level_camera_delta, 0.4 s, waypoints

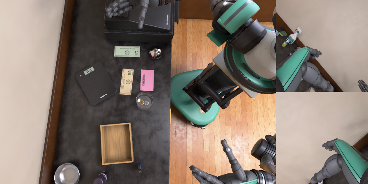R -49 505 336, -49 -1 -87, -87 3 48, 96, tips 15 -12 123, 21 106 124, 4 106 125, -13 107 122, -28 104 102. L 205 542 -93, -63 5 77, 77 0 63, 96, tips 15 12 123, 21 -106 124, 4 -106 125, -13 -107 122, -28 -104 102. Camera 1005, -1 98 18, 100 1 0

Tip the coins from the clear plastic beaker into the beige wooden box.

R500463498501500499500 L499465499501500499500
